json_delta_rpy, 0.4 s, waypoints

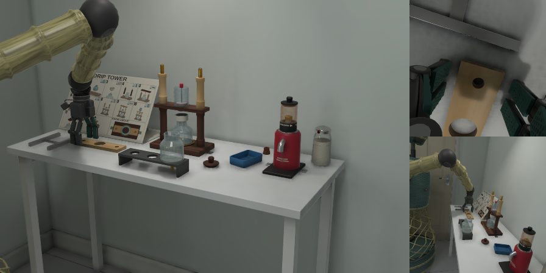R 586 199 23, 0 0 -100, 82 57 0, 81. Camera 122 -1739 631, 43 85 -30, 89 -45 0

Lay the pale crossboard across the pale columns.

{"arm": {"position": {"x": -0.7, "y": -0.5, "z": -5.3}}}
